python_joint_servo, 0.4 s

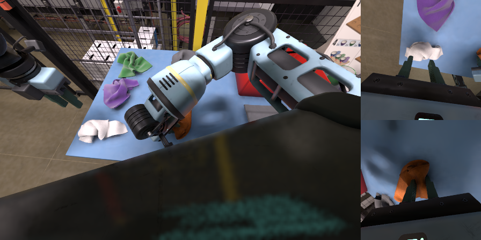R joints 116 4 -112 111 -101 97 86, 372 -55 25, 18 -43 -88, -35 81 -47, 24. L joints 124 51 -92 107 96 -92 34, 489 250 173, 0 -1 -100, -38 -92 1, 40. Torso joints 405. Base. Head -17 63. Camera 175 -19 489, 43 -13 -89, -30 -95 0
right.servo_j([2.031, 0.065, -1.963, 1.929, -1.757, 1.691, 1.498])
right.gripper.move(0.024)
left.servo_j([2.172, 0.889, -1.606, 1.875, 1.678, -1.602, 0.594])
left.gripper.move(0.040)
torso.move(0.405)
base.move(0.000, 0.000, 0.000)
head.move(-0.302, 1.099)

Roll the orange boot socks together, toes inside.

right.servo_j([2.026, 0.074, -1.972, 1.930, -1.769, 1.684, 1.493])
right.gripper.move(0.008)
left.servo_j([2.172, 0.888, -1.606, 1.874, 1.678, -1.602, 0.594])
